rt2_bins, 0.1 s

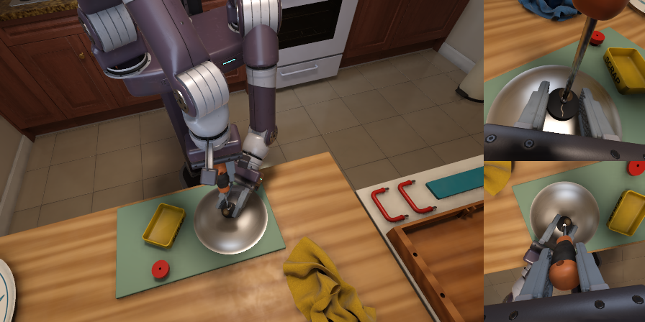R 474 -112 237, 0 0 -100, -27 -96 0, 32. L 471 -111 69, 44 -73 -51, -86 -51 -1, 41. Base. Camera 768 -190 693, -54 24 -81, 47 88 -5

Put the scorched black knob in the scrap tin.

0 128 127 129 128 128 84 255 128 128 128 128 128 128 171 128 128 128
